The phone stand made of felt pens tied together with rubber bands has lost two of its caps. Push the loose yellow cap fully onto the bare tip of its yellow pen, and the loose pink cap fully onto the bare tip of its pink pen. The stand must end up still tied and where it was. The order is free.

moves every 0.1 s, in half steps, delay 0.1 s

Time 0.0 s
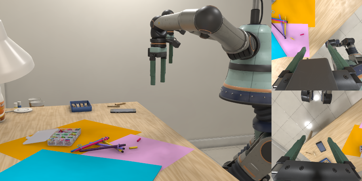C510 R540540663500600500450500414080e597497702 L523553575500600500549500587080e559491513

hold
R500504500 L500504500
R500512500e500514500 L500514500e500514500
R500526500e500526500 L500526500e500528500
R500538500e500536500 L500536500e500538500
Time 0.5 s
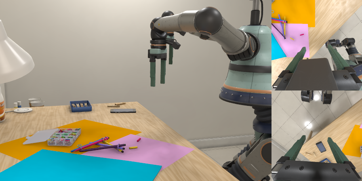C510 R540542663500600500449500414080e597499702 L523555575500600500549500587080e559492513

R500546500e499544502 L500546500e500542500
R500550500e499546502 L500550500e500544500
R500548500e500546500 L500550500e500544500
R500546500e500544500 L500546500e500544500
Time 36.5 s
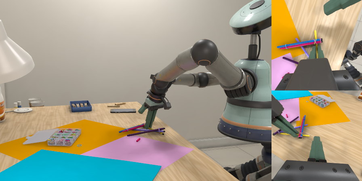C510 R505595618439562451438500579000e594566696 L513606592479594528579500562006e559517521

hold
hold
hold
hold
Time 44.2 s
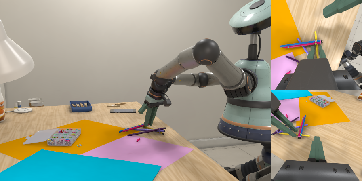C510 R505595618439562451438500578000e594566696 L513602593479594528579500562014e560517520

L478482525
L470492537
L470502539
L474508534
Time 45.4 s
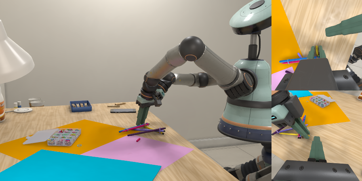C510 R505595618439562451438500579000e594566696 L505606604479594528579500562014e550515533

hold
hold
hold
hold
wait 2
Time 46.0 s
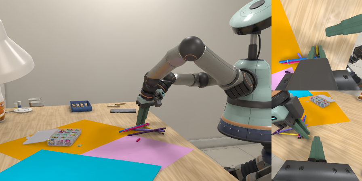C510 R505595618439562451438500579000e594566696 L505606604478594528579500562014e550515533

hold
hold
hold
hold
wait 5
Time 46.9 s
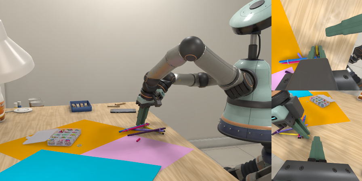C510 R505595618439562451438500579000e594566696 L505606604478594528579500562014e550515533

hold
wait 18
L500502500
L500504500500500500496
hold
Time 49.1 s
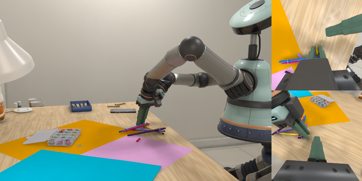C510 R505595618439562451438500579000e594566696 L505606604478594528579500562013e550515533

L501500498500500500497
hold
L500500500500500500497
hold
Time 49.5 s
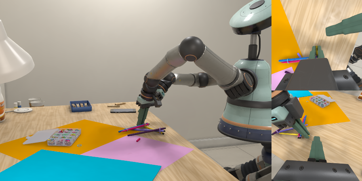C510 R505595618439562451438500579000e594566696 L505606603478594528579500562007e550515533

hold
L499500502
L497500503
L496500505
L498500505
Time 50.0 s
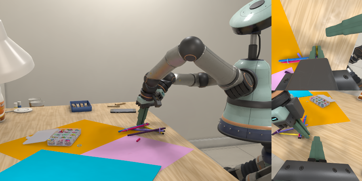C510 R505595618439562451438500579000e594566696 L504606604478594528579500562007e550515534

L498500504
hold
hold
hold
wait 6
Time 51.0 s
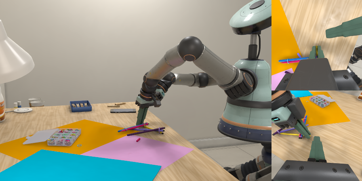C510 R505595618439562451438500579000e594566696 L504606604478594528579500562007e549515534

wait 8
L499500502501502503500
L499498502505506504500
L499498502505506502500
L498500504504504502500
hold
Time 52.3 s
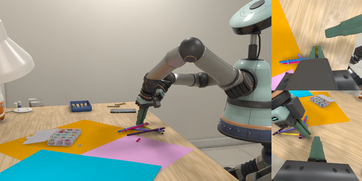C510 R505595618439562451438500579000e594566696 L504606605478592531581500559007e550516532

L499500502500502500500
L500500500
hold
hold
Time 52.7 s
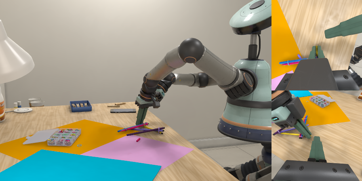C510 R505595618439562451438500579000e594566696 L503606605478592532581500558007e550516532

hold
hold
hold
hold
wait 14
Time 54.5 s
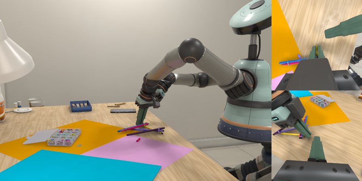C510 R505595618439562451438500579000e594566696 L503606605478592532581500558007e550516532

hold
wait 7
L499500502502496501500
L496500505502494501500
L492500508501494503500
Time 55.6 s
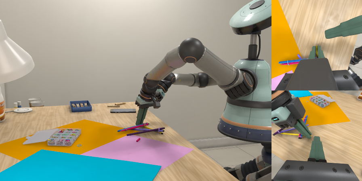C510 R505595618439562451438500579000e594566696 L503606605477592532580500560007e550516532

L491500511
L486498516
L483498519502500501500
L485500520
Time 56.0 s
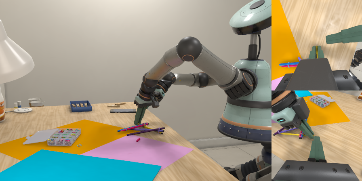C510 R505595618439562451438500579000e594566696 L501606608475592532579500561007e548515536

L487500519
L493500512
L497500503
hold
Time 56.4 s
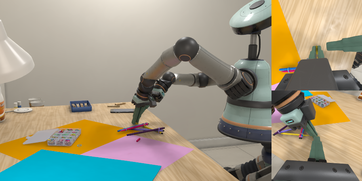C510 R505595618439562451438500579000e594566696 L498606611475591532579500561007e546515539

hold
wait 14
L503500497
L506498492502498501500
L507498488504498502500
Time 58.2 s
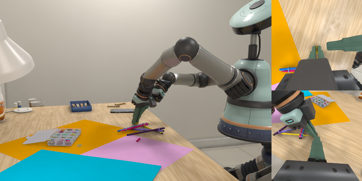C510 R505595618439562451438500579000e594566696 L499606611475591532579500561007e546515539

L509500489504500502500
L510500487e509494489
L510500487e510492491
R500500500 L510500487e509498489
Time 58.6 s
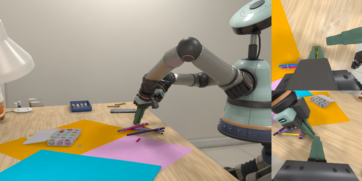C510 R505595618439562451438500578000e594566696 L501605608474590534579500562007e549515535

R500500500498502499500 L510502487e508502486
R501498498491510492500 L512500488e508500486
R501500498482518486520 L510500487e508500486
R501500498478522481500 Le504500491
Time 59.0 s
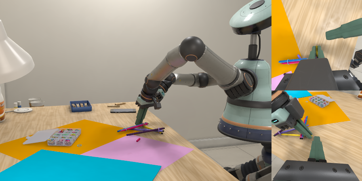C510 R505595618439562452441504580000e594566695 L503605606474590534579500562007e551515532

R501500498476524481500 L501502498500500500508
R501500498478524481500 L500500500
R503500499478524481500
R503498499477524483500
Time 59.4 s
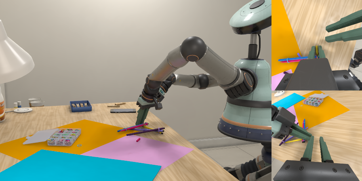C510 R505595617439562452457526587020e594568695 L504606605474590534579500562015e551515531

R501500498477524483500 L500498500
R501502498478522481500 L501484498
R501500498478522481500 L504470495498500499500
R501498498478524481500 L509468489
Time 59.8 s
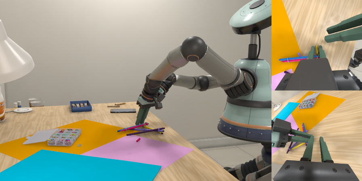C510 R506595617438562452478545586020e594570694 L504604604474590534579500562015e552515530

R501500498478524481500 L515474480498500499500
R502500496477522483500 L524484471496500498500
R503500499477522483500 L529492465
R503500499476524481500 L530502463499500497500
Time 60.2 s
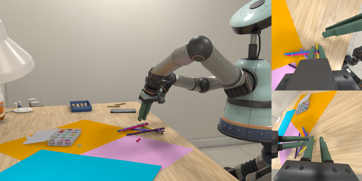C510 R506595616438562452500561579020e594573693 L507598600474591532579500562015e556514525

R501500498478524481500 L525508467499500497500
R501500498478522481500 L515516480496500498500
R501500498478522481500 L507522490496500498500
R500502500478524481500 L502526496
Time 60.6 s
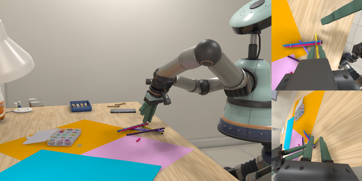C510 R506594616439562451522573565020e595576691 L512600594475592531579500562015e561517518

R501500498478524481500 L500524500
R503500499478524481500 L500520500
R501500498479522484500 L500514500
R501498498487512490500 L500508500
